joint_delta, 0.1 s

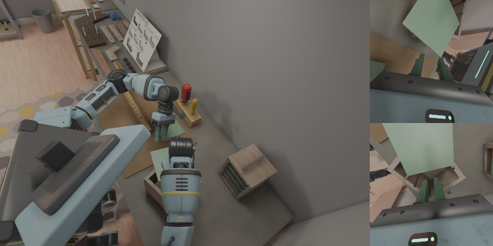R joints 145 15 -85 89 109 -101 -18, 490 -30 219, 1 -2 -100, 100 8 1, 14. L joints 130 51 -76 102 131 -87 0, 461 161 201, -27 -57 -78, -76 -38 53, 34. Torso joints 288. Base. Camera 371 -298 944, 24 56 -79, 96 -26 11

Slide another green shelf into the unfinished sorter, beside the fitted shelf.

R500500500499500500500500 L436552517520560584529500 B500500500
